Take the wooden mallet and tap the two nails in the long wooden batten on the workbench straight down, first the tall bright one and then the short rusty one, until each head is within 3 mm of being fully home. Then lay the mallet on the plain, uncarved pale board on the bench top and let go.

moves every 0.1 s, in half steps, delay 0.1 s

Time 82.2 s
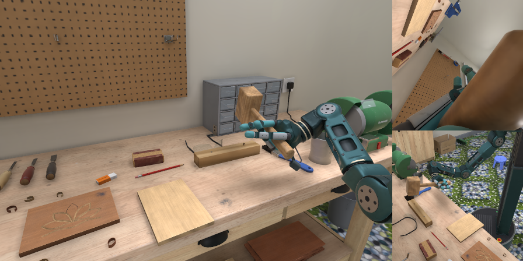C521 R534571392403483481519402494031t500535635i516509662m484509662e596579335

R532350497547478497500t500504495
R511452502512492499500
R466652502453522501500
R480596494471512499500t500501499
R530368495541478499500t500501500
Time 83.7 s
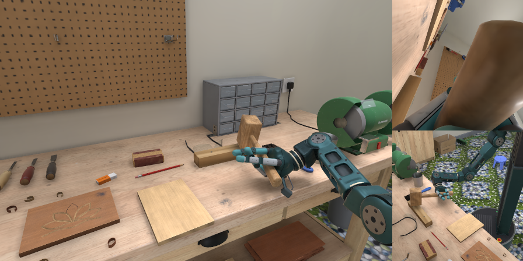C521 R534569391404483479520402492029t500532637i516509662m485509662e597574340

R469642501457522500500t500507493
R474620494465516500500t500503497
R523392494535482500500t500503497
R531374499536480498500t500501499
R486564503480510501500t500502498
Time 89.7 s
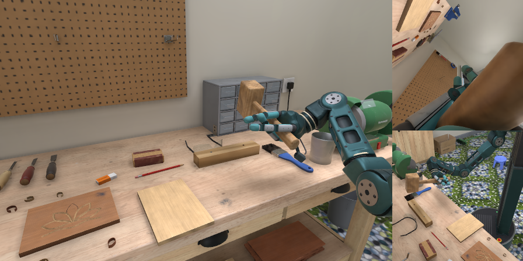C521 R538553390405489470519405477031t500534635i516509662m485509662e597571344

Rt500502498
hold
Ri498499500
Rt500502498
Ri499499500
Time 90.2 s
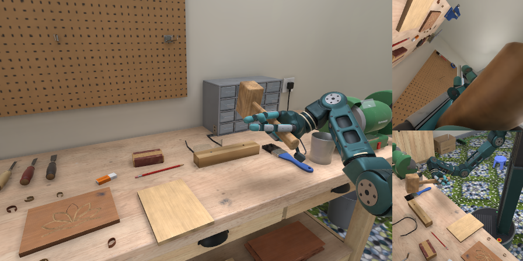C521 R539553390405489470519405477030t500533636i517510663m485509662e597571344

R502494500t500502498i495497498
R502486500t500507494i494496498e500486500
R500474498t500507494i495497498e500474500
R500464498i501500500e500464500
R500456498t500505495e500460502
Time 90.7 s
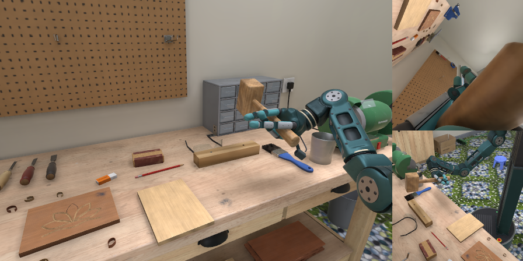C521 R539549390405489470519405477027t500534636i512507661m485509662e597567344

R501446498i502501500e499454504
R501446498t500503497i502501500e500454502
R500450500e500454502
R500454500t500502498i499500500e499456502
R500458498t500502498i500500501e500458500
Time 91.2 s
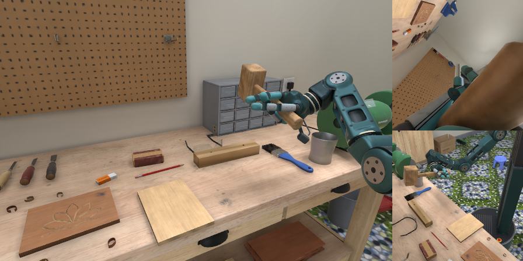C521 R539537390405489470519405477030t500533636i516509661m485509662e597555345

R500458498e500458500
R500458498t500502498i499500500e500458500
R501454498t500502498e500456502
R501454498t500507493e500456500
R502456500e500456500
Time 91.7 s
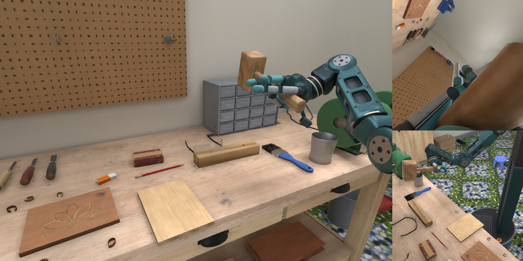C521 R539524390405489470519405477029t500532636i516509662m485509662e597544345

R500456500e500456500
R500454498i499499499e500456500
R500454498t500501500e500456500
R500456498t500505496e500456500
R500454498t500501499i498499499e500456500
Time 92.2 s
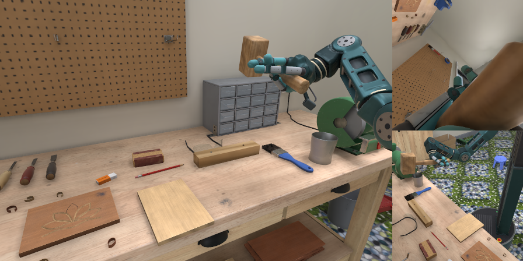C521 R539513390405489470519405477029t500533637i515509661m485509662e597532344

R501454498i499500500e500456500
R501454498t500503497e500456502
R500456500e500456500
R500456500t500503497e500456500
R500460498t500503497i498499500e500458498
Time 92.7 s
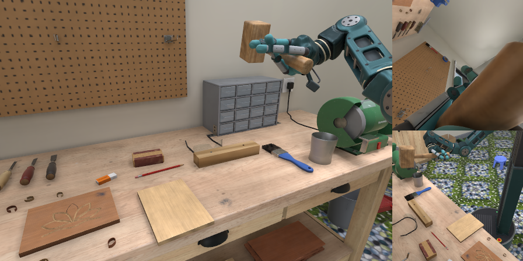C521 R539502390405489470519405477029t500532637i515509661m485509662e597521344

R501470498e499464496
R501482498e500478498
Rt500507494i499499500
hold
Rt500506494
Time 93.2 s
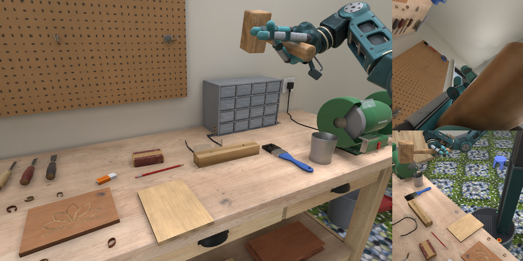C521 R539498390405489470519405477030t500534636i515509662m485509662e598516344

Ri499500500
R500496498
Rt500502499i499500500
R496502499507500496500t500501499i501500500
R486518501512500491500
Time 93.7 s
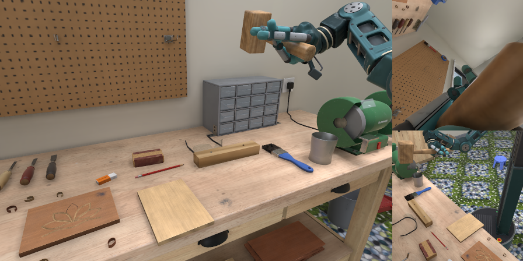C521 R539498390405489470519405477030t500533636i517510662m485509662e597516344

R474538504518498481500
R460562505525496474500i498499499
R453578503529492466500t500503498i497498499
R450588497528490461500t500506495i497498499
R453592493527488457500
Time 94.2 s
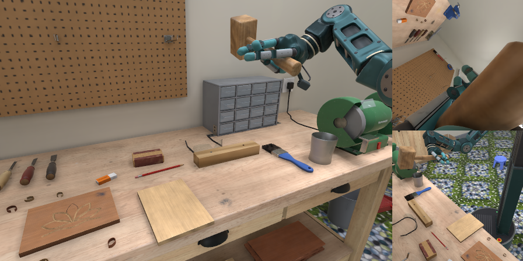C521 R529516391408517465498408460029t500532637i516509662m485509662e590516344

R456592486526486455500t500506494i498499499
R458590479524484455500
R463588472520484454500
R465586465516482453500t500505495i497499499
R468580458514482454500
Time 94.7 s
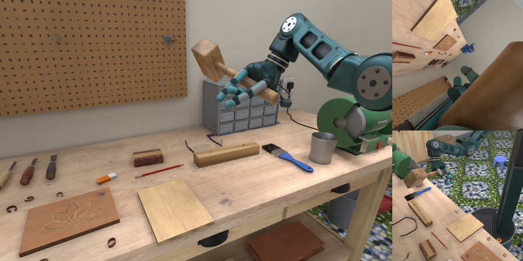C521 R518542385429556458471422445029t500534635i514508661m485509662e577515341

R470574452514482454500i497498499
R475570446512482454500
R478564442510482455500t500505495i498499500
R481558437510482455500
R484552434512482456500i499500500
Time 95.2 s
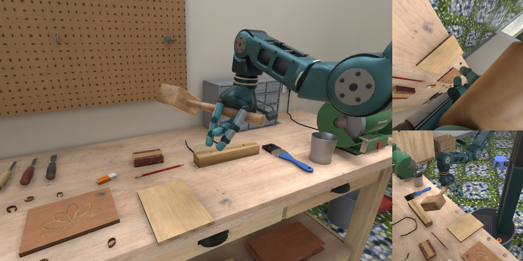C521 R513561371467582453452442434028t500534635i512507661m485509662e562515333

R488548433514482456500t500501499i502501501
R492544432514482456500i503502501
R494542433515482457500
R496544439517484461500t500507494i502501501
R497558451517486467500m499500500
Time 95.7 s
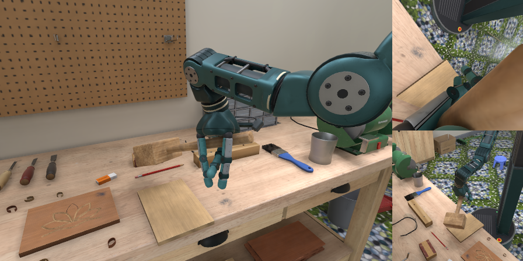C521 R512574353510591460446471421029t500532637i516509662m485509662e549514322

R498568467513490478500
R502564481508494490500i501501500
R502550491506498499500i499500500
R501532496t500506494
R503518495t500503497i500501500m501499499
